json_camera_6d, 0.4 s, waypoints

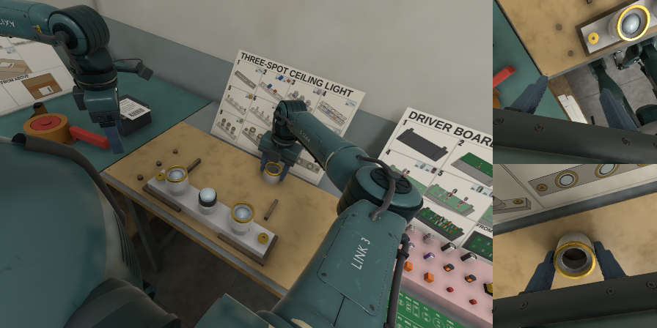R 81 24 691, -13 70 70, 84 45 -30, 57. L -288 -64 502, -13 70 70, 39 68 -62, 80. Base. Camera 512, 13 -71 -70
{"right": {"position": [0.081, 0.024, 0.691], "rotation": [0.521, -0.551, 0.652, 0.844, 0.448, -0.295], "gripper": 0.057}, "left": {"position": [-0.288, -0.064, 0.502], "rotation": [0.911, -0.194, 0.363, 0.391, 0.683, -0.617], "gripper": 0.080}, "base": [0.000, 0.000, 0.000]}

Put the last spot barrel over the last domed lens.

{"right": {"position": [0.081, 0.023, 0.691], "rotation": [0.522, -0.550, 0.652, 0.843, 0.449, -0.296], "gripper": 0.043}, "left": {"position": [-0.288, -0.064, 0.502], "rotation": [0.911, -0.194, 0.363, 0.391, 0.683, -0.617], "gripper": 0.080}, "base": [0.000, 0.000, 0.000]}
